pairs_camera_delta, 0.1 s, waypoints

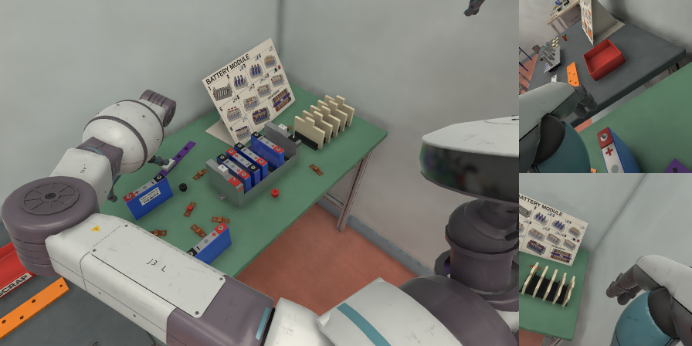R 581 -375 723, 2 66 75, -50 -65 58, 119, tips 21 -13 152, 30 130 154, 6 130 155. L -374 22 938, 1 66 75, 71 -54 46, 119, tips 22 37 138, 30 -152 138, 6 -153 139. Base. Camera 850, -2 -66 -75

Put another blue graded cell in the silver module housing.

R: position x=+0 y=+0 z=+0 rotation rx=-0.1 ry=+0.0 rz=+0.0 thumb thumb_x=+0 thumb_y=+0 thumb_z=+0 | L: position x=-2 y=+11 z=+13 rotation rx=+0.0 ry=+0.6 rz=+0.7 thumb thumb_x=-1 thumb_y=+0 thumb_z=+0 index index_x=+0 index_y=+1 index_z=+0 middle middle_x=+0 middle_y=+1 middle_z=+0 | base forward=+0 left=+1 turn_left=+0.0
